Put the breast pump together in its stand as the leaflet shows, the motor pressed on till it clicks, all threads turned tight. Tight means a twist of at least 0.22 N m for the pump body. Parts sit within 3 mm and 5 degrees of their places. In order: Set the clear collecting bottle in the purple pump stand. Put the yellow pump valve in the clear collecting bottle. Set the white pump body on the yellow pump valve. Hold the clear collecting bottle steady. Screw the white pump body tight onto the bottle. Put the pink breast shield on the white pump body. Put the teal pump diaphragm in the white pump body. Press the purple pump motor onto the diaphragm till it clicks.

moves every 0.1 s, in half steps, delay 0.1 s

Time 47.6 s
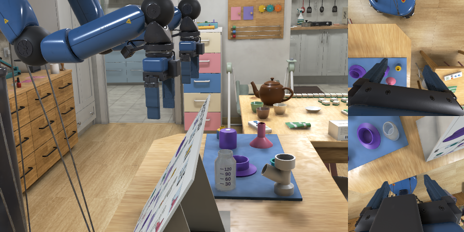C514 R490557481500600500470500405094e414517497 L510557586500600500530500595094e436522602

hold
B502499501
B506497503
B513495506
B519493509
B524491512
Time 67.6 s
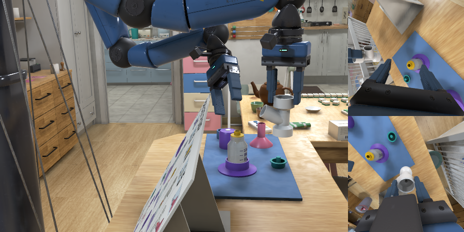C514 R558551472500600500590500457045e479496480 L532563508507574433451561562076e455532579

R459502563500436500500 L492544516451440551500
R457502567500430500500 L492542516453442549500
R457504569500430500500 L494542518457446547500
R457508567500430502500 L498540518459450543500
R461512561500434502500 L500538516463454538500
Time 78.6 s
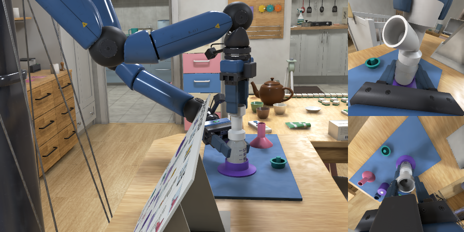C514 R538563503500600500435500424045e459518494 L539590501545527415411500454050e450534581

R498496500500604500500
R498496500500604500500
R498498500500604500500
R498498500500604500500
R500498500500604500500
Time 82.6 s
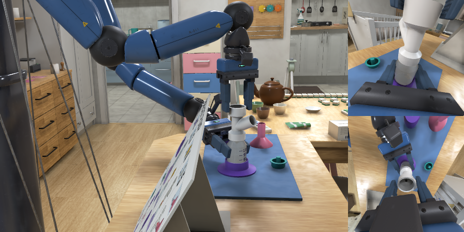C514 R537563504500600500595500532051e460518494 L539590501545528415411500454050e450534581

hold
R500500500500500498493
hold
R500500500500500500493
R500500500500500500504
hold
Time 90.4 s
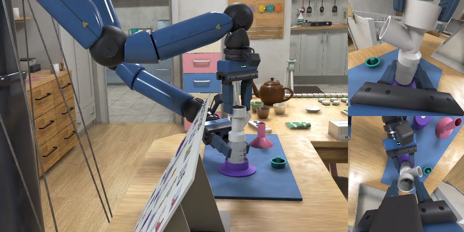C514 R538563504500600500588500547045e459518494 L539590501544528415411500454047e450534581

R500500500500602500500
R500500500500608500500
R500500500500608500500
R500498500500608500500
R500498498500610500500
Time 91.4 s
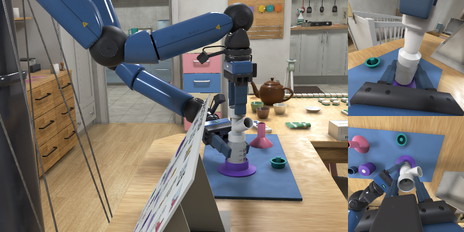C514 R538564503500600500505500400045e459518494 L539590501545527415411500454047e450534581

R500498500500562500500
R498498500500550500500
R498500500500542500500
R498500500500536500500
R498498500500534500500
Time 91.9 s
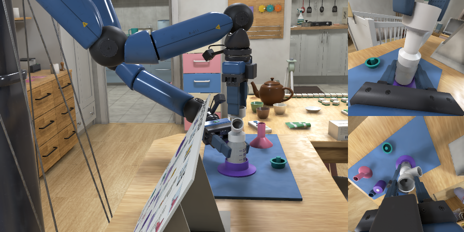C514 R538564503500600500450500413045e459518494 L539590501544527415411500454047e450534581

R500500500500534500500
R500500500500534500500
R500500500500534500500
R498500500500534500500
R498500500500534500500
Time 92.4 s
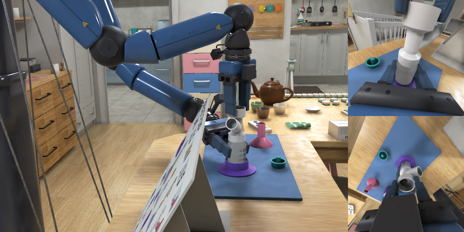C514 R538564503500600500425500434045e459518494 L539591501545527415411500454047e450534581

R498500500500534500500
R498500500500534500500
R498500500500532500500
R500500500500534500500
R500500500500534500500
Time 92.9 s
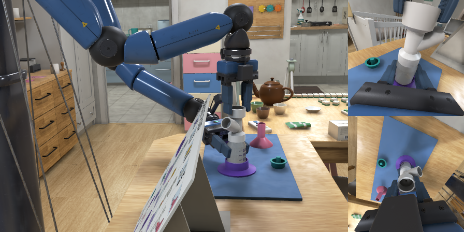C514 R537564503500600500408500461045e459518494 L539591501544527415411500454047e450534581

R500500500500536500500
R498500500500538500500
R498500500500536500500
R498500500500534500500
R498500500500534500500
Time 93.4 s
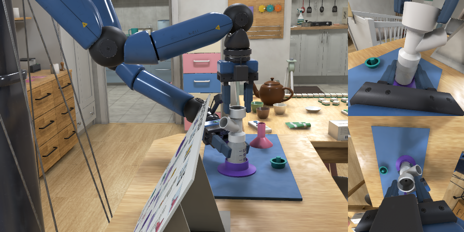C514 R537564503500600500400500493045e459518494 L539591501544528415411500454047e450534581

R500500498500536500500
R498500498500534500500
R498500498500534500500
R498500500498536500500
R498498500498534500500
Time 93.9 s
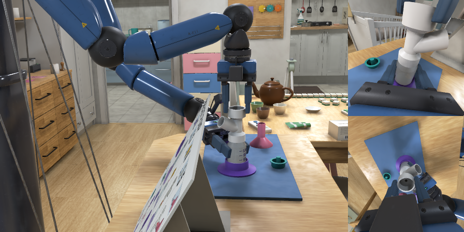C514 R537564503500600501402500522044e459519494 L539591501544528415411501454047e450534581

R500500500500534500500
R500500500500534500500
R498498500500536500500
R498498500500536500500
R498500500500534500500
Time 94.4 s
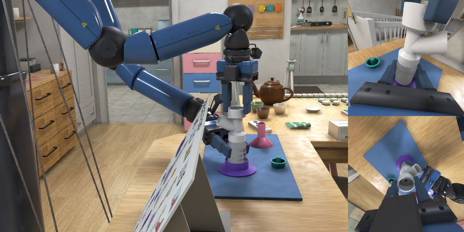C514 R537564503500600500416500555044e459518494 L539590501544528415411501454047e450534581

R498500500500534500500
R498500500500536500500
R498500500500532500500
R500498500500520500500
hold
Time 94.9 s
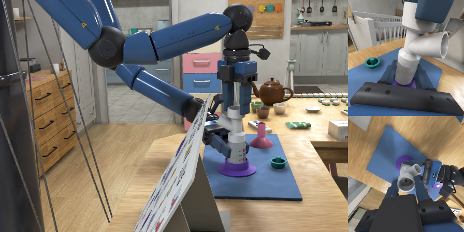C514 R537564503500600500438500578044e459519494 L539591501544527415411501454047e450534581

hold
R498500500500500500520 L500500500500500502529
hold
hold
hold
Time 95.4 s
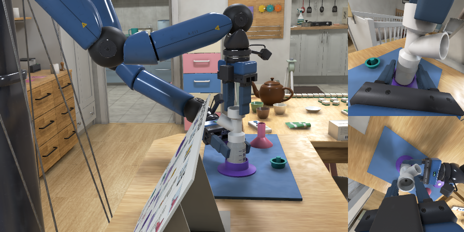C514 R537564503500600500440500580047e459519494 L539590501544528415411500454061e450534581

hold
hold
R500498500500496500500
R500498500500474500500
R500500500500448500500
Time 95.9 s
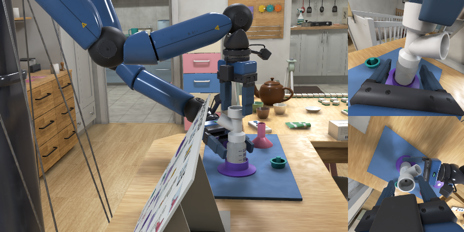C514 R537564503500600500437500578064e459519494 L539590501544528415411500454076e451533581

R500500500500426500500
R500498500500416500500
R500498500500428500500
R500500500500448500500
R500500500500474500500
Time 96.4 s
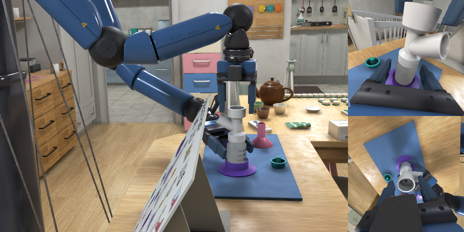C514 R537564503500600500403500524064e459518494 L539590501544528415411500454076e451533581

R500500500500492500500
hold
hold
hold
R498480498498490498500 L488488524502500500500
R498460496496478494500 L479476548506502500468
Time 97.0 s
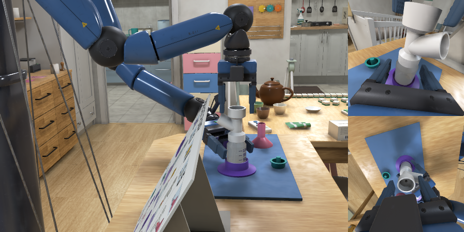C514 R537564503500600500401500515064e459518494 L539590502544528415411500454076e451533581

R504456498494460492500 L483464566506504498500
R512464502494442490500 L493456574506506498500
R524474502494426486500 L507458582504508498500
R534484500494416484466 L521460588500510500500
R542494497494406482500 L533460590498510500500
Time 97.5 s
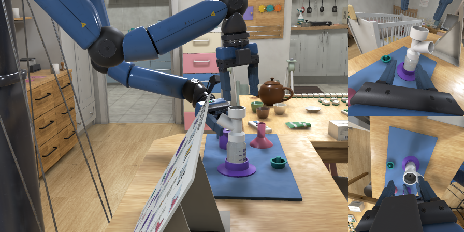C514 R540554503510600498404509472064e459519494 L536581519541532414409503458050e439537589

R546502497494400482500 L543462589498512500500
R544508499492398480500 L549466589494512498500
R544512501492396478500 L551468587494512498500
R542516501492396478500 L551472581494512500500
R540518503492396480500 L551474577494512500500
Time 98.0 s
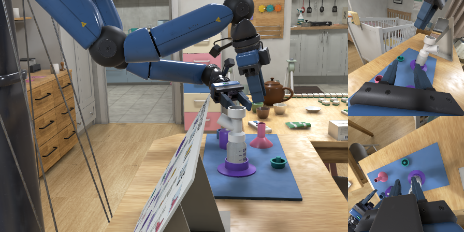C514 R552556503525596508469516406030e460518492 L547572544532529410405502468044e452534594

R538520503492400480500 L549478569494510500500
R534522504494406480500 L543482559494510500500
R528520502494414482500 L535488546496508500500
R524516502494424484500 L526490536496506500500
R518512502496438486500 L514494522
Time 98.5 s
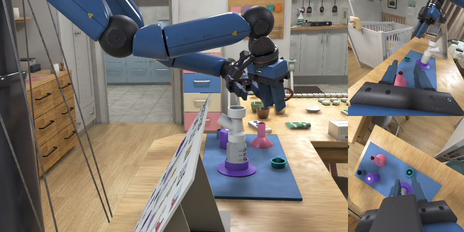C514 R563562504526592528563506423030e467512487 L560566563522523405403500478044e473523603

R512510500498452490500 L506496510
R506506500498470494500
R502502500498486496500
R500500500
hold
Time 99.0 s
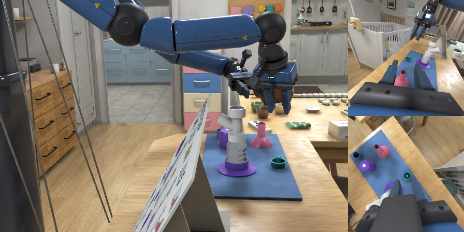C514 R565564504522591534584500446030e473505486 L562566565521522405402500478044e478520605

hold
R500502500 L500502500
R500514500e500512500 L500514500e502512500
R500530500e500530500 L500530500e500530500
R500544500e500542500 L500542500e502540500
R500552500e500542500 L502550500e508536502
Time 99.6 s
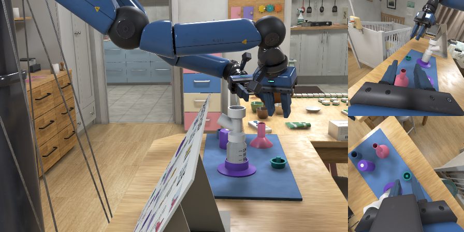C514 R565568504522591534584500446030e473508486 L561569565521522405402500478044e478523605

R500548500e500540500 L502550500e508534502
R500540500e500540500 L500542500e502540500
R500538500e500540500 L498538500e498542500
R498538500e500540500 L496540500e498542500
R498536500e500540500 L498538500e498542500
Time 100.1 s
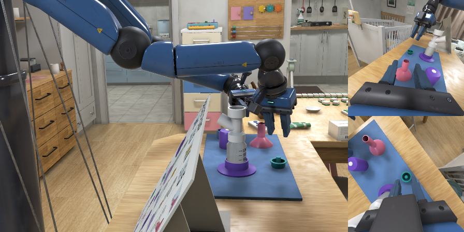C514 R565580504522591534584500446030e473520486 L562582565521522405402500478044e479533605

R500538500e500540500 L500538500e498542500
R500534500e500542500 L500532500e494546498
R500520500e500534500 L500518500e490540498
hold
hold
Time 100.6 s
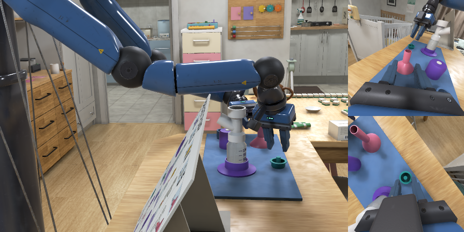C514 R565590504522591534584500446030e473531486 L562591565521522405402500478044e478545605

L498500500
hold
R500500500
L500502494
L500504482
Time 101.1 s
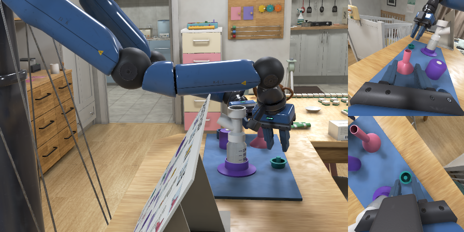C514 R565589504522591534584500446030e473531486 L562591565521522405402500478044e478545605

L502508468
L505510456
L509512452
L509510456
L508508466500500500493
